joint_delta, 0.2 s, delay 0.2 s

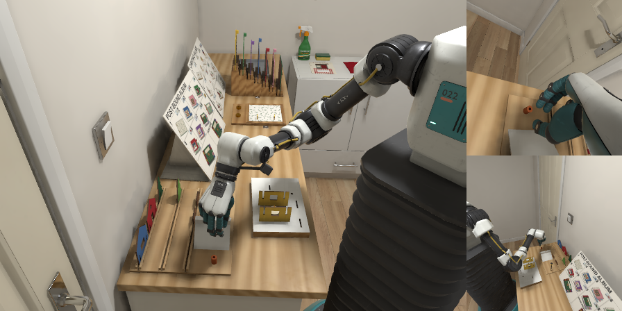R joints -4 37 113 46 -67 -13, 423 -326 114, 2 1 -100, 89 45 2, 18, tips 15 30 124, 24 63 125, 7 64 126, -10 41 66, -21 39 59. Torso joints 457. Base. Camera 804 209 810, -51 -64 -57, -79 62 0

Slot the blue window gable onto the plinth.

R581445416364485625501t500500500m501499500r500500500l500500500 B500500500
